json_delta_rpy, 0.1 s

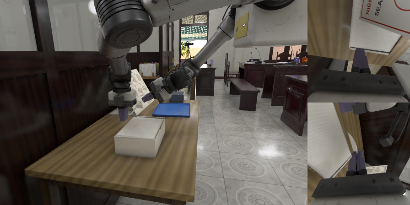R 447 -8 981, 87 1 -50, 50 1 87, 0. L 508 103 931, 0 0 -100, -100 -2 0, 0. Base. Camera 225 758 1172, 23 -94 -26, -97 -23 -3

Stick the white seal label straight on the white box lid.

{"right": {"position": {"x": 0.3, "y": 0.5, "z": 0.3}, "grip": 0.06}}
